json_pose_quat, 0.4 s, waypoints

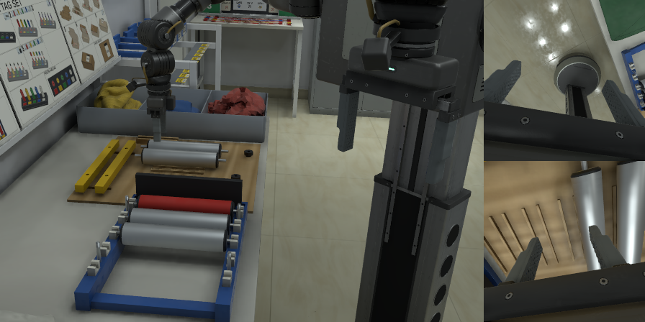R 232 -655 131, 0 1 -100, -73 -68 0, 64. L 564 288 452, 0 0 -100, 0 -100 0, 110. Base. Camera 1097 598 691, -64 -66 -39, -73 68 3
{"right": {"position": [0.232, -0.655, 0.131], "rotation": [0.003, -0.916, 0.401, 0.001], "gripper": 0.064}, "left": {"position": [0.564, 0.288, 0.452], "rotation": [0.000, 1.000, 0.000, 0.000], "gripper": 0.110}, "base": [0.000, 0.000, 0.000]}

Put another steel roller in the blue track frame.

{"right": {"position": [0.206, -0.698, 0.105], "rotation": [0.001, -0.916, 0.402, 0.000]}, "left": {"position": [0.564, 0.287, 0.452]}}
